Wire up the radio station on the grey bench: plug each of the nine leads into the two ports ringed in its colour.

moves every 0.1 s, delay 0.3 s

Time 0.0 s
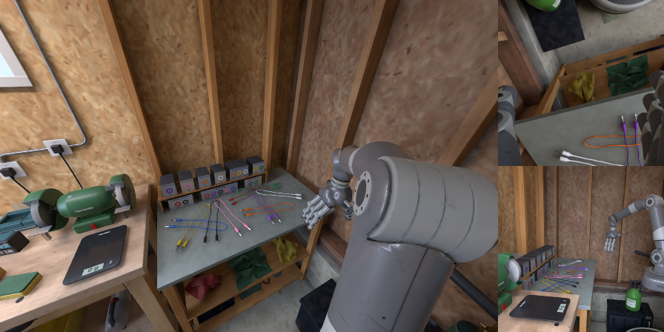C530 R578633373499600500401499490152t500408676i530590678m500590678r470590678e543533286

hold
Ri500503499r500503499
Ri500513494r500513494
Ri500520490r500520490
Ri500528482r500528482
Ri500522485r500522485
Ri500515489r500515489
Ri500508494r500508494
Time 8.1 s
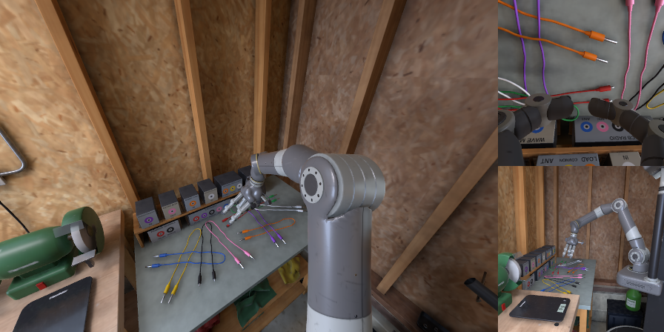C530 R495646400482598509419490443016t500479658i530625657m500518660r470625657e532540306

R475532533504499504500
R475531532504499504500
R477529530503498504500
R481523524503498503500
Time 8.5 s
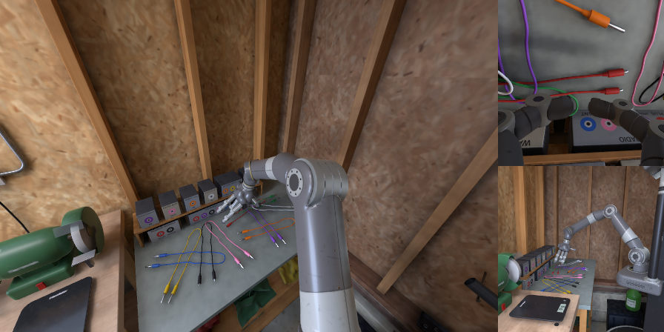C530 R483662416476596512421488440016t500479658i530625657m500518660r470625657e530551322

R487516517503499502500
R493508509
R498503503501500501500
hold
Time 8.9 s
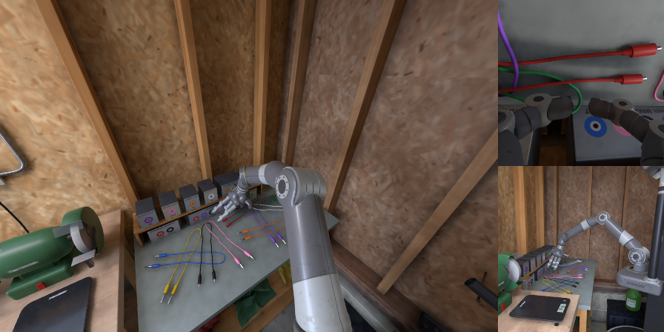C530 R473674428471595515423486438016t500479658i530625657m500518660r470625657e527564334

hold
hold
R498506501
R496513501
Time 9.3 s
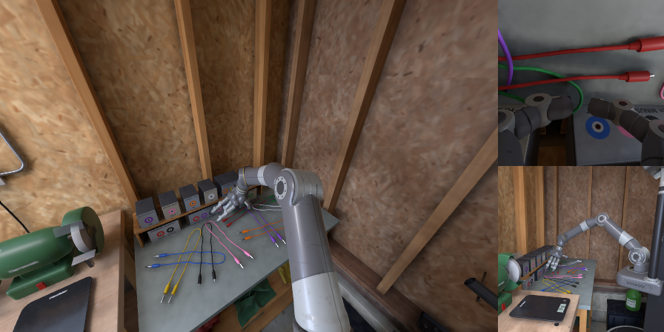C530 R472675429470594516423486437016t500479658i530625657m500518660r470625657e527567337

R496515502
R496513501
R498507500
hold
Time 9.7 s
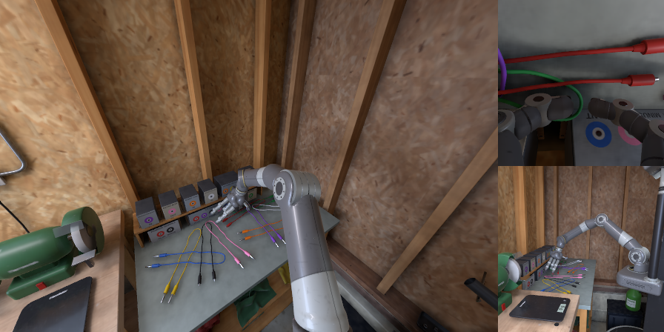C530 R471679430470594516423486437016t500479658i530625657m500518660r470625657e527568338

R500502500t500499501
Rt500503501m500496500
Rt500504501m500495500
hold
Rt500504501m500495500
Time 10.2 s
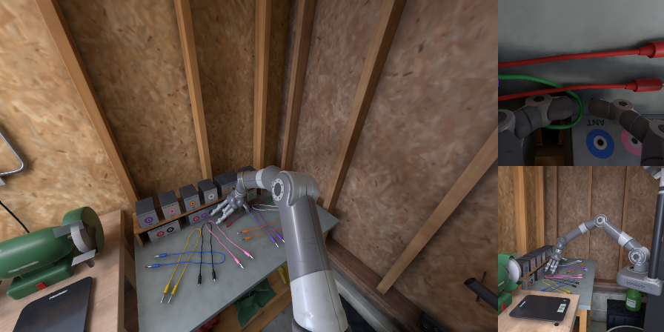C530 R470681430470594516423486437015t500480657i530625657m500518660r470625657e526570339

Rm500495500
Rt500503500m500495500
Rt500503500m500495500
Rt500504500m500495500
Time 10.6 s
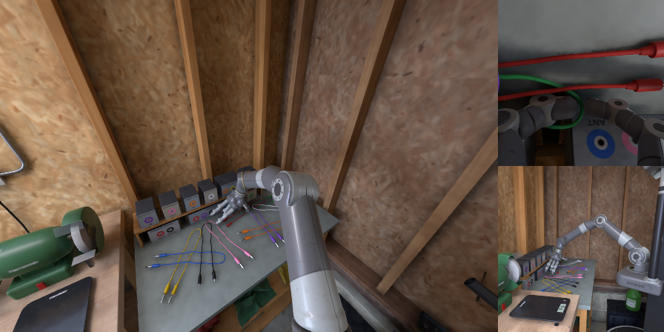C530 R470681430470594516423487437005t500485657i530625657m500513660r470625657e526570339

Rm500495500
Rt500504500m500494499
Rt500502499m500495497
Rt500507496i500494505m500487492r500494505
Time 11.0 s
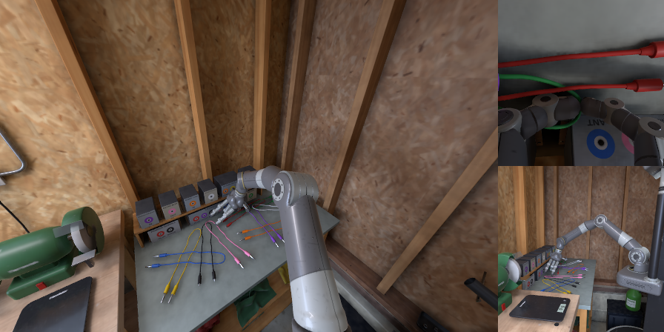C530 R470681430470594516423486437000t500487658i530625657m500509661r470625657e526570339

R499502499t500512493i500493506m500480486r500493506
Rt500513492i500493506m500478484r500493506
Ri500492506r500492506
Ri500492506r500492506
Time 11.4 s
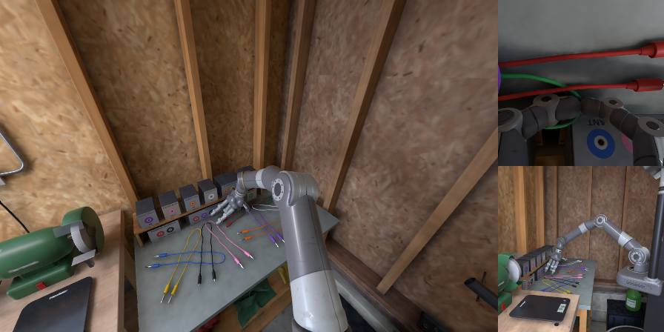C530 R470681430470594516423487437000t500487658i530624658m500508661r470624658e526570339

R499501498i500492506r500492506
R495497495498500502500i500492505r500492505
R491492491497500503500i500492505r500492505
R489487489497500503500t500512493i500492505m500480486r500492505
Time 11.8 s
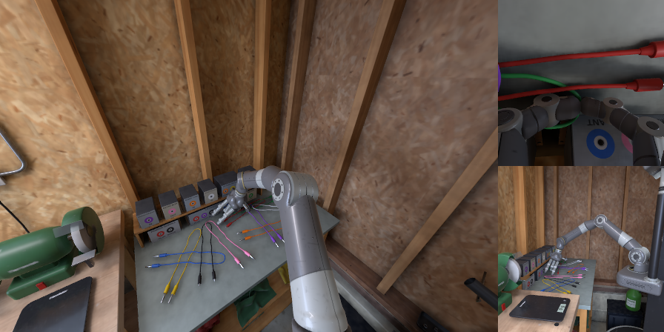C530 R470681430470594516423486437000t500488658i530613666m500508661r470613666e526570339

R486485486497500503500t500508495i500492505m500485490r500492505
R484483485498500502500t500506497i500493504m500488493r500493504
R481482484498500501500i500496502r500496502
R479481482
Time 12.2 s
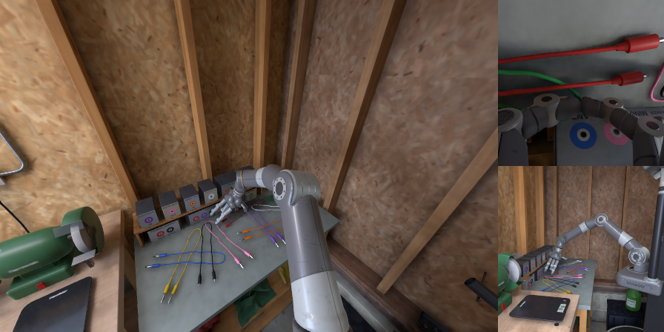C530 R466677426467593512424481438000t500488658i530604672m500508661r470604672e526568338

R479482482i500499500r500499500
R480481482499499500500i500499500r500499500
R480481482498499499500i500498500r500498500
R480481483498500499500i500497501r500497501
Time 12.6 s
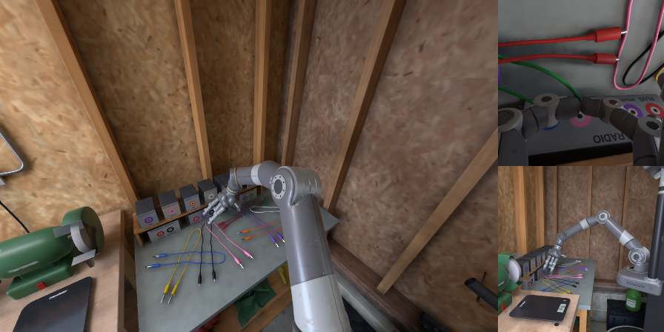C530 R458669418465593511424479438000t500487658i530599675m500508662r470599675e524563333

R480481483498500500500i500497501r500497501
R482481482498499499500
R482480482498499499500
R481479482498499499500
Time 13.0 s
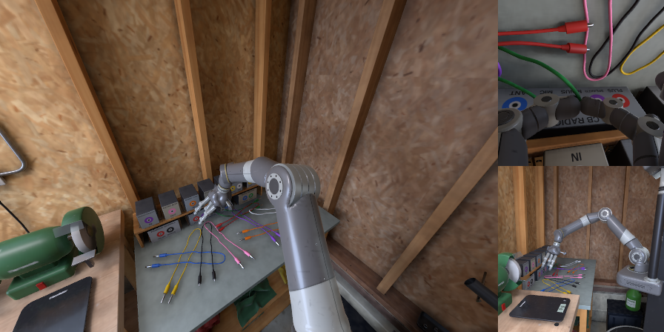C530 R449661410466594508424478439000t500487658i530596676m500508662r470596676e520558328

R482479482497500498500
R483479482497500498500
R482479483498499498500
R482479483498499498500
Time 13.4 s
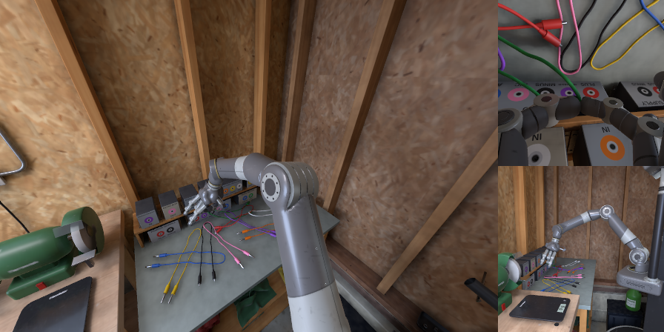C530 R441653403467594506425477438000t500487658i530595676m500508662r470595676e517553323

R483480483497499498500
R485482485
R489486488499500499500
R494493493499500499500
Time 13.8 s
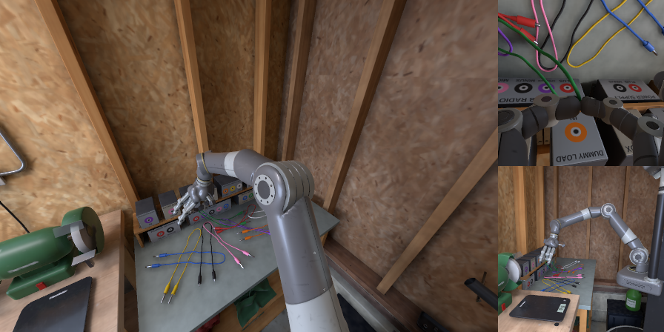C530 R432642394471596502424478438000t500487658i530595676m500508662r470595676e512551319

R498498498
hold
hold
R503490500
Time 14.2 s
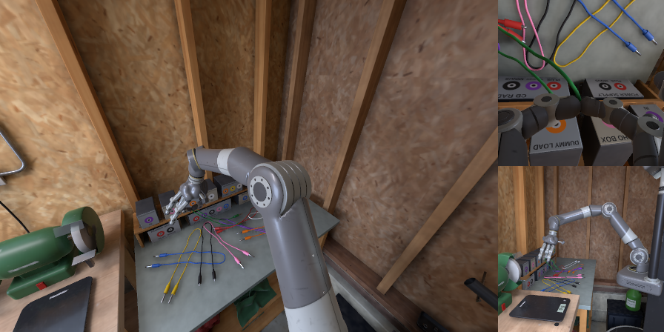C530 R429638390472596500424478439000t500487658i530595676m500508662r470595676e510550316

R507480500500500499500
R510471500
R511467500500501498500
R511465500499502498500t500507496m500487492
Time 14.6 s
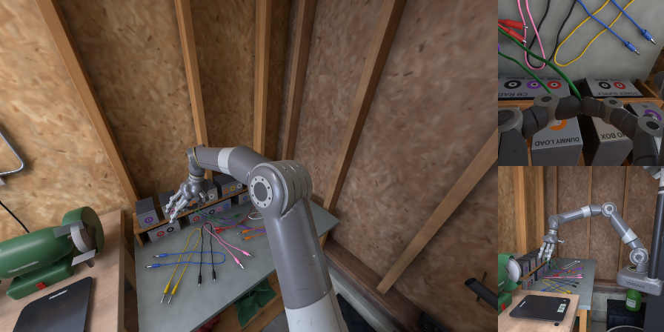C530 R429635390472596500424478439000t500487658i530595676m500508662r470595676e510549315

R512465500499501498500t500508495m500485490
R514466502499501497500t500510494m500483489
R517466504t500511493m500481487
R520468505499501497500t500512493m500479486
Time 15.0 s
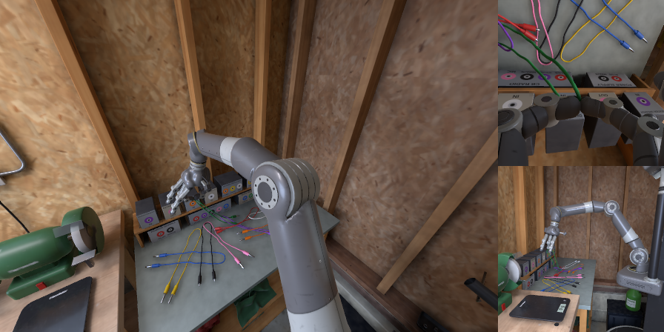C530 R433622390474597500423479440000t500487658i530595676m500508662r470595676e512546312

R524469507499501497500t500513491m500478484
R526471509499501497500
R527472509499501497500
R528473510499501497500t500513492
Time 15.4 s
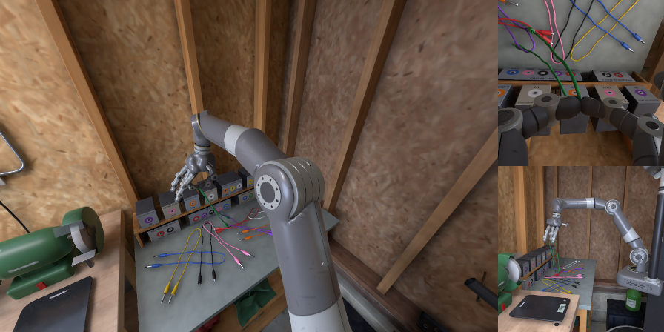C530 R442605392478598499421482441000t500488658i530595676m500508662r470595676e513545311

R529473510499501497500
R530476510499501497500
R531480509499501497500
R533485510500501497500
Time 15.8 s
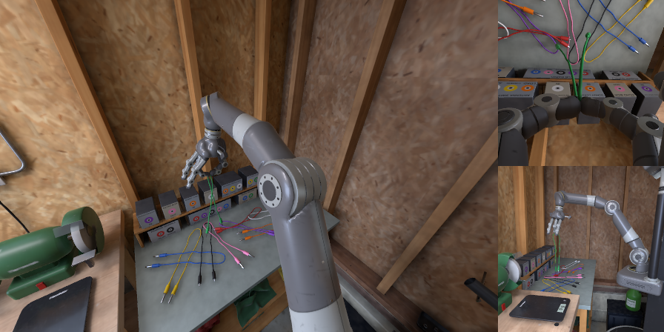C530 R455592396482598499420484443000t500488658i530595676m500508661r470595676e514546312

R534488510500501498500
R534490509500501498500
R534493509500502498500
R528495507501502498500t500512493m500479486
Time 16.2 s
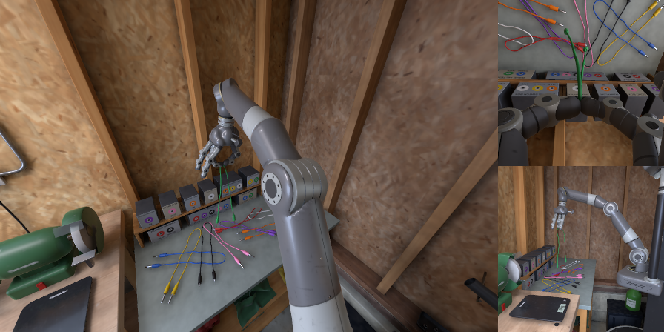C530 R467584400485599499418487444000t500488658i530595676m500508661r470595676e516547315

R521496505t500509495i500498501m500484490r500498501
R511497502t500506497m500488493
Ri500499501r500499501
Rt500507496
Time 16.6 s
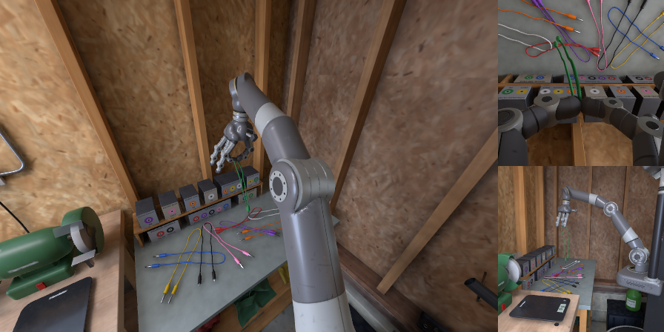C530 R483581404487599500417489446000t500488658i530595676m500508662r470595676e520548316

Ri500501500r500501500
hold
hold
hold
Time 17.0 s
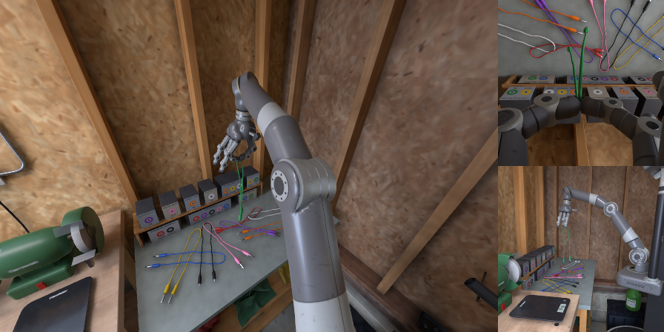C530 R485580404487599500417489446000t500487659i530594677m500508662r470594677e521548316

hold
hold
hold
hold
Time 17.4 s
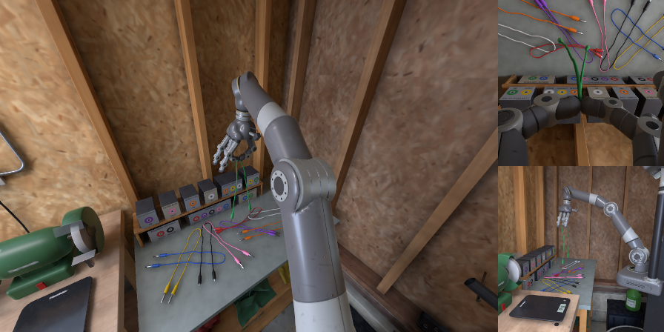C530 R484580404487599500417489446000t500487659i530594677m500508662r470594677e521548316

hold
hold
hold
hold
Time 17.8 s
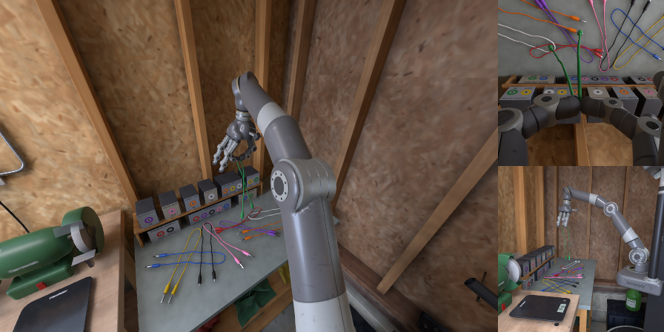C530 R484580404487599500417489446000t500487659i530594677m500508662r470594677e521548316

hold
hold
hold
hold
